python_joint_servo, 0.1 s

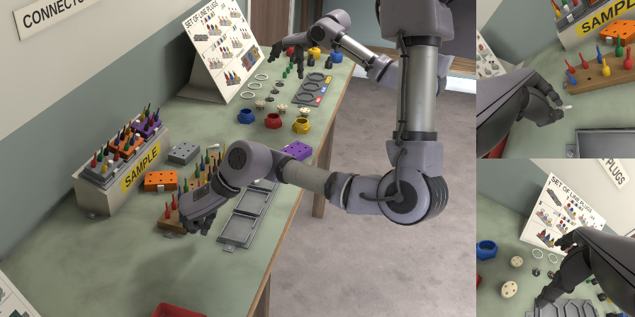R joints 0 -10 110 -11 -60 2, 514 -233 142, 23 0 -97, 97 -10 23, 96, tips 15 -12 123, 26 105 124, 5 106 125, -16 106 122, -40 102 103. L joints -25 25 109 -8 -58 57, 341 444 42, 1 1 -100, -79 -61 -1, 0, tips 14 -35 124, 21 -55 126, 5 -44 63, -12 -42 56, -28 -40 51. Torso joints 547. Base. Camera -195 1067 786, 47 -68 -56, -82 -57 0
right.servo_j([0.001, -0.178, 1.921, -0.197, -1.040, 0.040])
right.gripper.move(0.096)
right.move_thumb(0.015, -0.012, 0.123)
right.move_index(0.026, 0.105, 0.124)
right.move_middle(0.005, 0.106, 0.125)
right.move_ring(-0.016, 0.106, 0.122)
right.move_little(-0.040, 0.102, 0.103)
left.servo_j([-0.440, 0.439, 1.899, -0.141, -1.005, 0.987])
left.gripper.move(0.000)
left.move_thumb(0.014, -0.035, 0.124)
left.move_index(0.021, -0.055, 0.126)
left.move_middle(0.005, -0.044, 0.063)
left.move_ring(-0.012, -0.042, 0.056)
left.move_little(-0.028, -0.040, 0.051)
torso.move(0.547)
base.move(0.000, 0.000, 0.000)

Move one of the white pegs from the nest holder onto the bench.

right.servo_j([0.001, -0.179, 1.921, -0.198, -1.040, 0.040])
left.servo_j([-0.421, 0.398, 1.819, -0.198, -0.940, 1.011])
left.move_thumb(0.020, -0.051, 0.119)
left.move_index(0.020, -0.040, 0.119)
left.move_middle(0.005, -0.045, 0.063)
left.move_ring(-0.012, -0.043, 0.056)
